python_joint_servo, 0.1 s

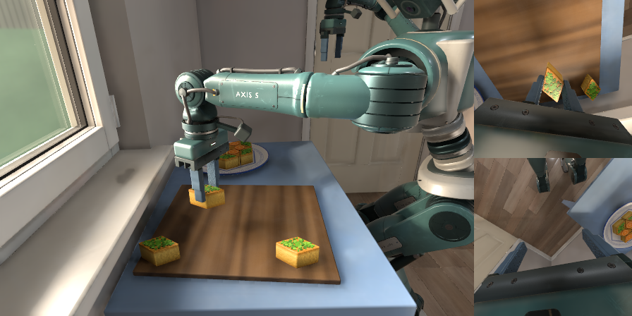R joints 134 34 -96 108 -49 97 -105, 336 -105 1068, 0 0 -100, 0 100 0, 110. L joints 72 107 -72 94 95 -90 -4, 275 612 867, 0 0 -100, -13 99 0, 35. Torso joints 268. Base. Camera -118 964 1163, 60 -69 -40, -77 -64 -5
right.servo_j([2.339, 0.597, -1.674, 1.892, -0.864, 1.688, -1.837])
right.gripper.move(0.110)
left.servo_j([1.265, 1.863, -1.262, 1.645, 1.656, -1.574, -0.069])
left.gripper.move(0.035)
torso.move(0.268)
base.move(0.000, 0.000, 0.000)

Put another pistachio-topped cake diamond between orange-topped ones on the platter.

right.servo_j([2.340, 0.598, -1.674, 1.893, -0.864, 1.688, -1.837])
left.servo_j([1.251, 1.756, -1.211, 1.692, 1.630, -1.605, 0.215])
left.gripper.move(0.032)
